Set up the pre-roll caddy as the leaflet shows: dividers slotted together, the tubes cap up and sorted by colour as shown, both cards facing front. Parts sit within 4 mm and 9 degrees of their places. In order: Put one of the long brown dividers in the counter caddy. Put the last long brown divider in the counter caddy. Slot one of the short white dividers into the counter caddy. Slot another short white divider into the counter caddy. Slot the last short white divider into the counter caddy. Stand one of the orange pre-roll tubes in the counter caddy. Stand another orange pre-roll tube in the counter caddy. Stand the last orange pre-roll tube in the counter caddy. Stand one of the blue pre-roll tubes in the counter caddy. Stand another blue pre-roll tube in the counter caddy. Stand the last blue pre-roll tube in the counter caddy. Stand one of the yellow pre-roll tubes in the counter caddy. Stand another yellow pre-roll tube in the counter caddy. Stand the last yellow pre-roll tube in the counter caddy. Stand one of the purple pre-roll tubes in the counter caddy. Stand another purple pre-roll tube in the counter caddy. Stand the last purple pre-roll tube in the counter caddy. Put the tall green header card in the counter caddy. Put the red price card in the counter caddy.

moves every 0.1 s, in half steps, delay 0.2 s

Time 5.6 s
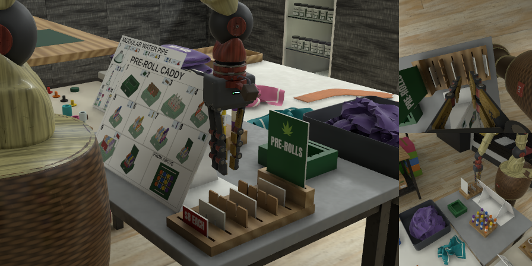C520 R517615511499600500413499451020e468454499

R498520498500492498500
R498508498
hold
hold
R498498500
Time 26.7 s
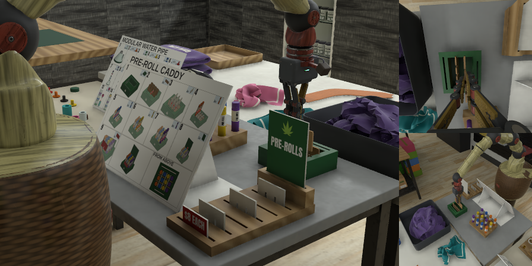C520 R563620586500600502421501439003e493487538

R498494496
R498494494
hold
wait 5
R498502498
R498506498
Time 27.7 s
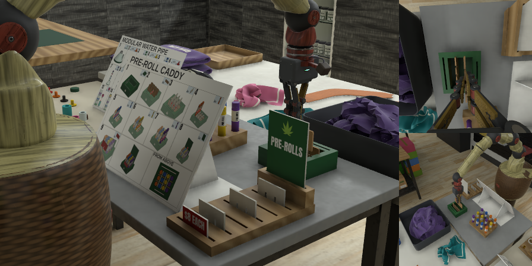C520 R563620586500600502421501439003e493486537

R498506498
R500502498
R500498500
R500498500
R498500498
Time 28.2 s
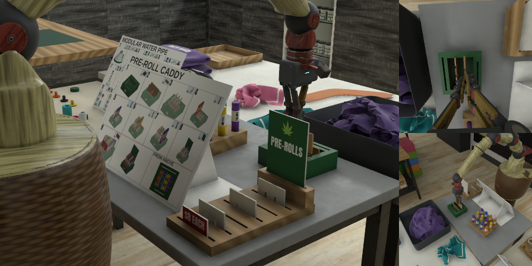C520 R563622586500600502421501439003e493487538

R496502496
R498500496
hold
hold
hold
R498508496
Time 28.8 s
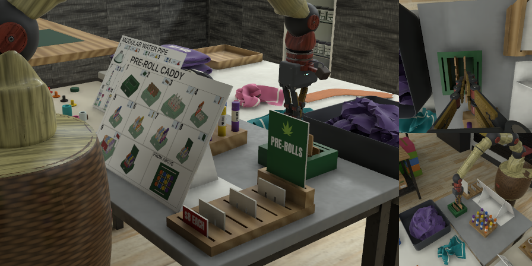C520 R563623586500600502421501439003e494488538

R498520496
R498530496
R500532498
R498526498
R498514498
hold
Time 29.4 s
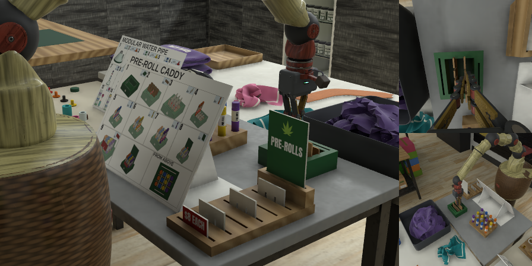C520 R563629586500600501421501439003e495492539

hold
hold
hold
R498498498500500500514
R498498498502500500507
hold
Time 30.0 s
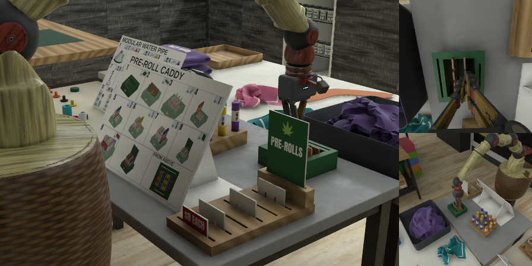C520 R563631586500600502421501439003e496493540

R500496496500500500500
hold
hold
R498496498
hold
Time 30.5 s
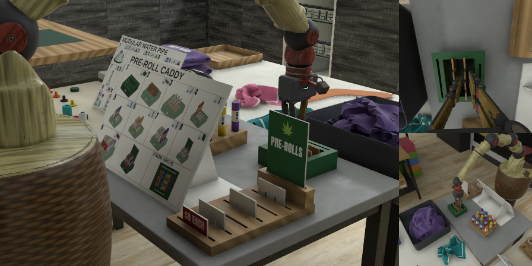C520 R563631586500600502421501439017e496493540

hold
hold
R498482498
R498464498500500500540
R500434496500504500540
R498412494500510500540
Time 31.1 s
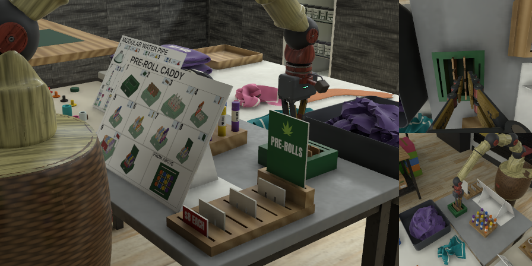C520 R563629586500600502421501439013e496493539

R496396490500514500540
R492392484500518502540
R491392474500524502540
R487398464500528502540
R481408448500532502540
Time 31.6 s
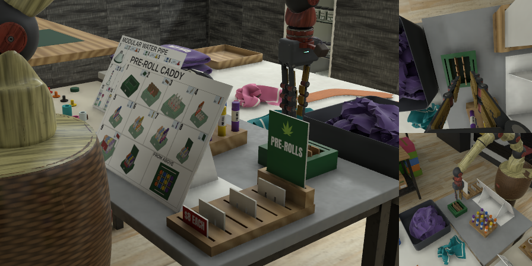C520 R562606584501600502414502448031e489479535

R473422433498536502540
R468444419498538502540
R462464411498536502536
R458480403498534502500
R456488401498532502500
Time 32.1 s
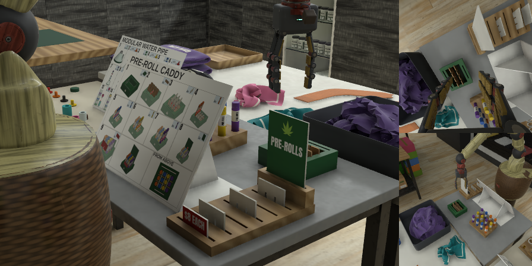C520 R556587571501600502403501474071e478463523

R452490401500530502500
R446490401498530502500
R442488405498530500500
R438490409498530502500
R434490412498532502500
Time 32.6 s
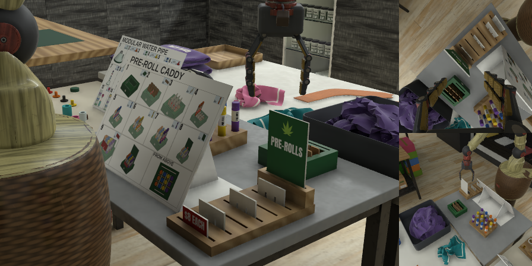C520 R545584545501600502400501503098e467452509

R432490414498532502500
R430490420498530502500
R428492424498530502500
R433504432498534502500
R439518439498536502500
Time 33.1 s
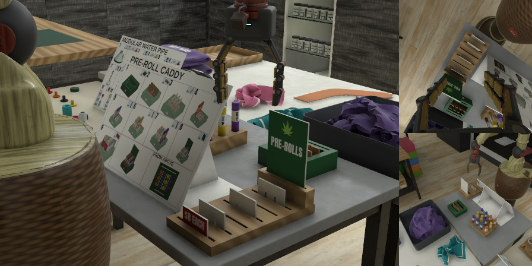C520 R526582521501600502406501533098e451444498

R447542447498538502500
R455562453498536502500
R463584463498534502500
R473592471498530502500
R478600480498526500500
